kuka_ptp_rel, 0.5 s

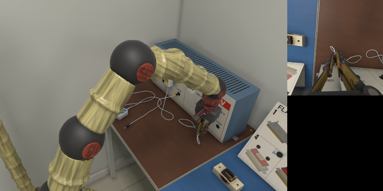R joints 7 26 6 95 10 47 -17, 672 -39 103, 11 11 -99, -7 99 11, 10. Torso joints 149. Base. Camera -22 -417 883, 53 59 -62, 75 -66 1

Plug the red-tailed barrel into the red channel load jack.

PTP_REL {A1 0.49, A2 6.23, A3 -1.15, A4 -7.79, A5 -0.13, A6 1.87, A7 11.33}
GRIP(0.1)
